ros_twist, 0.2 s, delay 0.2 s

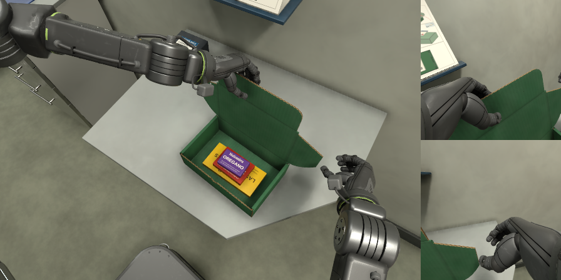R 633 -214 202, 27 65 -71, 92 -39 0, 28, tips 13 19 104, 17 59 106, 3 60 105, -10 60 102, -23 62 91. L 638 18 276, 17 -41 -89, -96 11 -24, 18, tips 13 -24 104, 18 -55 105, 4 -54 105, -10 -54 102, -23 -56 92. Base. Camera 329 -186 751, 30 35 -89, 65 -76 -8

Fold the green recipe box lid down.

right_twist: {linear: {x: 0.000, y: 0.000, z: 0.000}, angular: {x: 0.00, y: 0.00, z: 0.00}}
right_gripper: {position: 0.028}
right_thumb: {thumb_x: 0.000, thumb_y: 0.000, thumb_z: 0.000}
right_index: {index_x: 0.000, index_y: 0.000, index_z: 0.000}
right_middle: {middle_x: 0.000, middle_y: 0.000, middle_z: 0.000}
right_ring: {ring_x: 0.000, ring_y: 0.000, ring_z: 0.000}
right_little: {little_x: 0.000, little_y: 0.000, little_z: 0.000}
left_twist: {linear: {x: 0.000, y: 0.000, z: 0.000}, angular: {x: 0.00, y: 0.00, z: 0.00}}
left_gripper: {position: 0.007}
left_thumb: {thumb_x: 0.000, thumb_y: -0.013, thumb_z: 0.000}
left_index: {index_x: 0.000, index_y: 0.017, index_z: 0.000}
left_middle: {middle_x: 0.000, middle_y: 0.008, middle_z: -0.001}
left_ring: {ring_x: 0.000, ring_y: 0.016, ring_z: 0.000}
left_little: {little_x: 0.000, little_y: 0.017, little_z: 0.000}
cmd_vel: {linear: {x: 0.000, y: 0.000}, angular: {z: 0.00}}
